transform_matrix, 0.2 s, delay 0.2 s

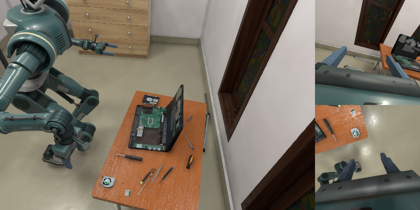R 227 -611 326, 0 0 -100, -40 -92 0, 70. L 357 358 195, 96 -25 -9, -24 -97 8, 110. Base. Camera 445 -1084 1069, 13 69 -71, 99 -13 5
right matrix: 0.917 -0.399 -0.002 0.227 -0.399 -0.917 -0.004 -0.611 0.000 0.004 -1.000 0.326; gripper: 0.070
left matrix: 0.102 -0.242 0.965 0.357 0.054 -0.967 -0.248 0.358 0.993 0.077 -0.086 0.195; gripper: 0.110
base: 0.000 0.000 0.000

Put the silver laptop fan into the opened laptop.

right matrix: 0.917 -0.399 0.001 0.227 -0.399 -0.917 -0.004 -0.611 0.003 0.003 -1.000 0.326
left matrix: 0.101 -0.241 0.965 0.357 0.054 -0.967 -0.247 0.358 0.993 0.077 -0.084 0.195
base: 0.026 0.012 0.089
